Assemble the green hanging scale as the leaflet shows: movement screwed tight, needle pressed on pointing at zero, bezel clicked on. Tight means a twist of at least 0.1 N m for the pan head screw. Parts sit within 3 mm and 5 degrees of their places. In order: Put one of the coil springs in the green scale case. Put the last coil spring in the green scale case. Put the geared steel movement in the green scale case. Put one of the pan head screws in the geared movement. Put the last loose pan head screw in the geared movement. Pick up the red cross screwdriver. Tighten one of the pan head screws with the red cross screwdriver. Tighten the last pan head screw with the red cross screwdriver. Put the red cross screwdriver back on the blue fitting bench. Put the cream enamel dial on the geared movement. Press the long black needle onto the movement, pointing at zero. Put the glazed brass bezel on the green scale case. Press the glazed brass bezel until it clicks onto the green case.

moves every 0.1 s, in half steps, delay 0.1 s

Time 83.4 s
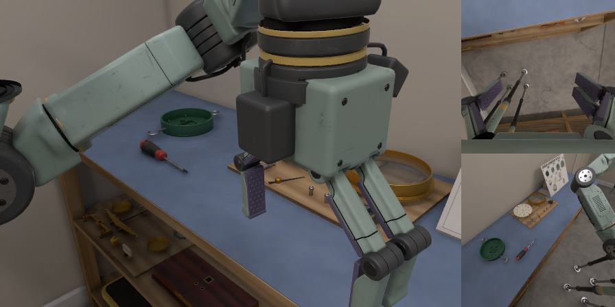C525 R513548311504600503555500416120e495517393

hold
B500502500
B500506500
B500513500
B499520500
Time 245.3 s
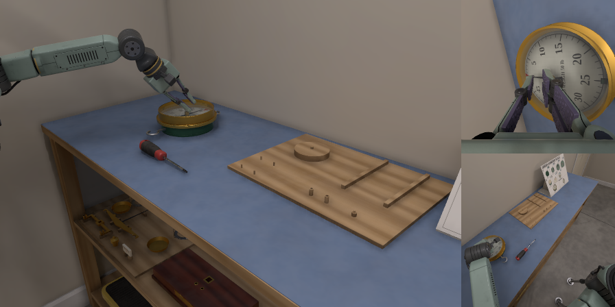C525 R465588539553578532433562460018e349551487

R436470463490500518500
R410486448486500526500
R403500441482500528500
R423518454485500524500
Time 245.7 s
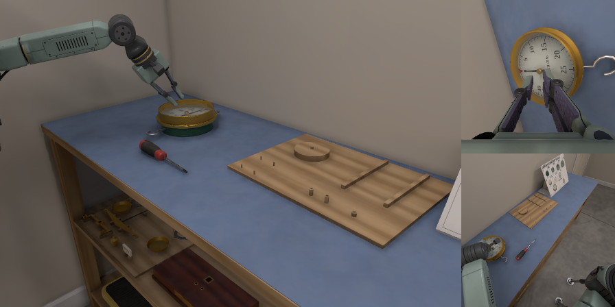C525 R454582533544585527427552456018e344543484

R458534475491500515500
R488540493495502508500
R503534501
R507522503498500501500
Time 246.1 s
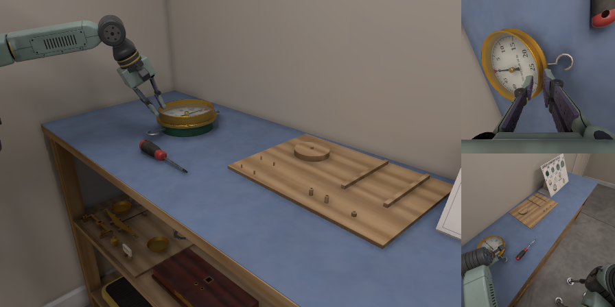C525 R444587527534591521421540453018e339542481

R506514501498500501482
R503506501500500500500
hold
hold
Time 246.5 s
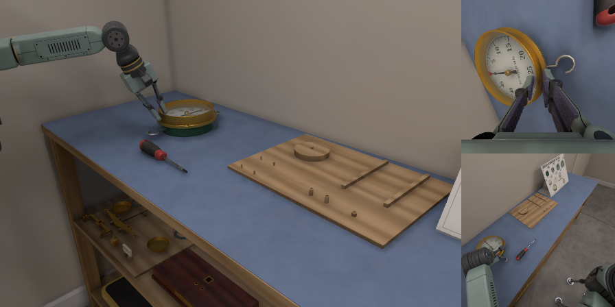C525 R445591527534592520421540453014e340543482

hold
hold
hold
R500496500
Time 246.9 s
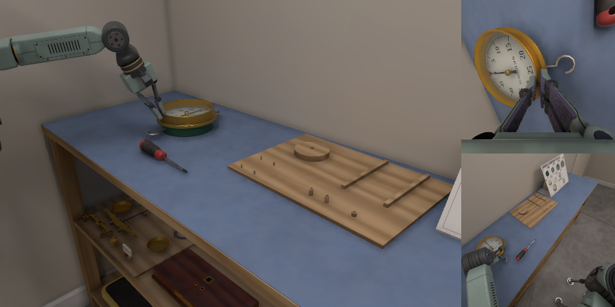C525 R445591527534592520421539453005e340543482

hold
hold
hold
R500498500502502499514
hold
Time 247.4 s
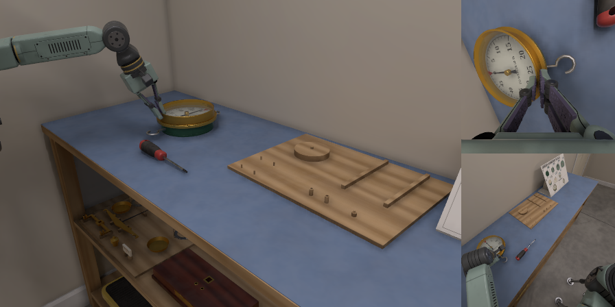C525 R445591527533592520421539452005e340543482

hold
R500502500
hold
hold
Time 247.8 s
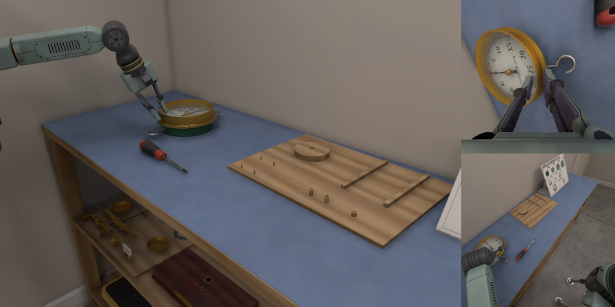C525 R445591527534592521421540453020e340543482

R497496499500500500540
R492476495500500500540
R485450491500500500540
R478418488500500500540
R475394487500500500540
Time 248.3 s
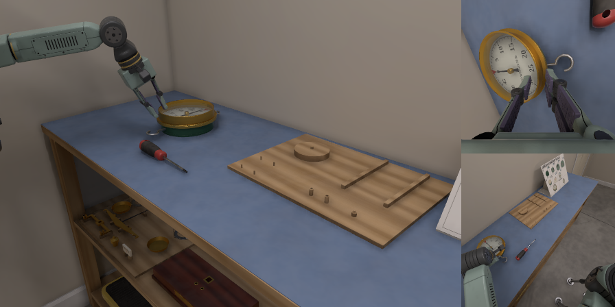C525 R443586527534592521421540453030e339541481

R477380486
R477384486
R481406489
R487432491
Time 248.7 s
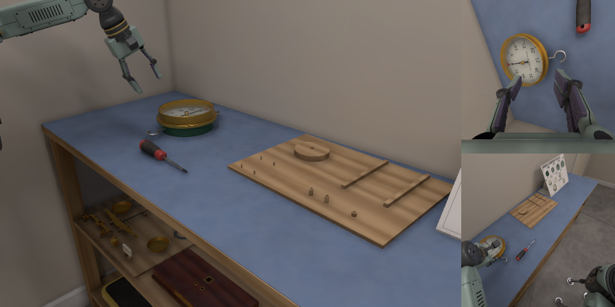C525 R438563524534592521421540453065e337531477

R493464497
hold
R501498502
hold
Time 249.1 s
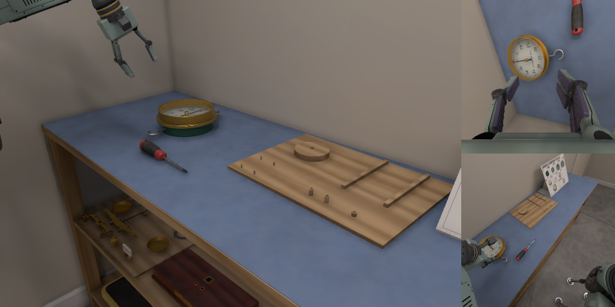C525 R436554523534592521421540453070e337526476

hold
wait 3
R500502500
hold
hold
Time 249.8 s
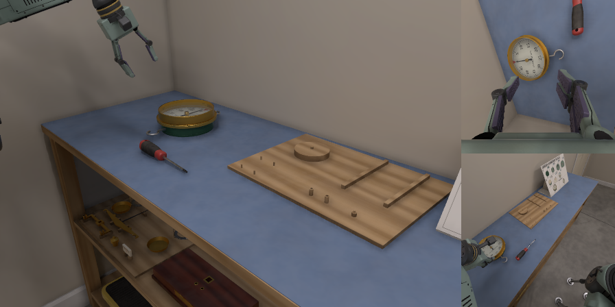C525 R437554523534592521421540453070e337526476

hold
hold
hold
hold
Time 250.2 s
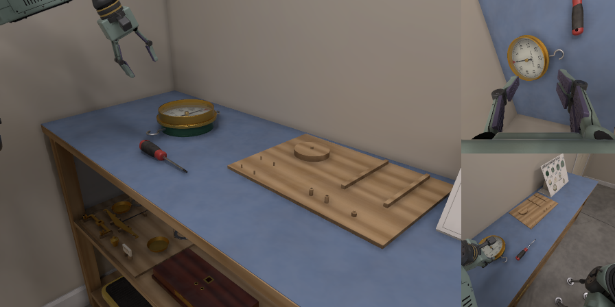C525 R437554523534592521421540453070e337526476

hold
hold
hold
hold
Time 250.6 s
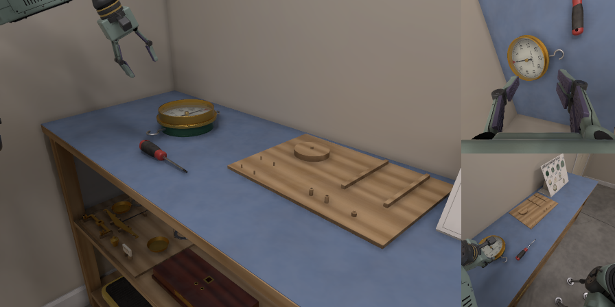C525 R437554523534592521421540453070e337526476

done
